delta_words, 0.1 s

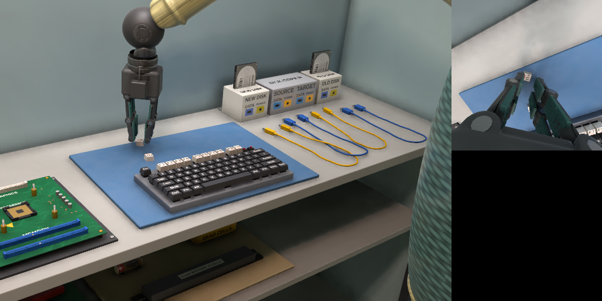R -142 566 1260, 0 100 0, 100 0 -6, 21. Base. Camera 616, 4 43 90, 100 -8 0

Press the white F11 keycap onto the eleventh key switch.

R right 1 up 1 tipaway 0 B500500500
